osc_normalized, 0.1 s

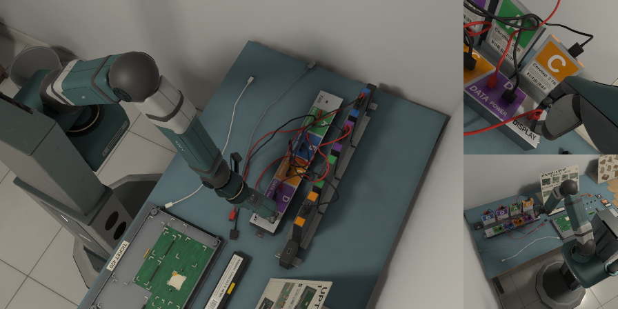R 107 -527 55, 3 -5 -100, 3 -100 5, 5, tips 15 32 123, 16 61 125, 6 43 73. Base. Camera -321 -782 1431, 35 28 -89, 49 -87 -7

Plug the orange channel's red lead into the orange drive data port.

[0.000, 0.000, 0.000, 0.000, 0.000, 0.000, 0.91, 0.001, 0.008, 0.003, 0.002, -0.007, -0.001, 0.000, 0.000, 0.000, 0.000, 0.000, 0.000]
